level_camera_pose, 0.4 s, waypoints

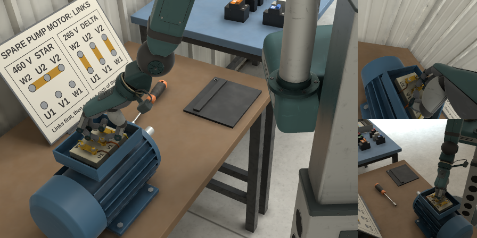R -212 664 735, -11 99 -10, -99 -10 10, 4, tips 17 33 105, 20 60 108, 6 43 72. Base. Camera 868, -4 64 77, 100 6 0
R447666434489599490401490510004t500500500i500500500m500500500 B500500500

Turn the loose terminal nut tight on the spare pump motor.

R447666434489599490401490510000t493505500i506493500m500500499
